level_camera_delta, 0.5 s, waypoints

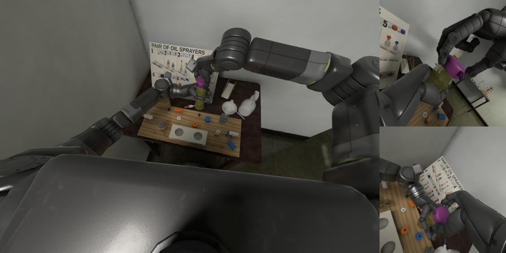R 50 394 391, -1 100 0, -38 -1 93, 39, tips 14 19 124, 24 73 125, 6 74 125, -10 43 57, -22 42 51. L 89 467 361, 74 13 -65, -66 3 -75, 0, tips 17 -40 120, 20 -51 123, 5 -44 121, -12 -46 120, -27 -62 109. Base. Head 6 64. Camera 1452, 0 90 43, 100 0 0

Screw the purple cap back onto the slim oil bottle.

R497501500500625500485t506540486i498480494m499480493r500501499l500500500 L499499501500500500500t503474488i500518492m500501499r500501500l501501500 E499500
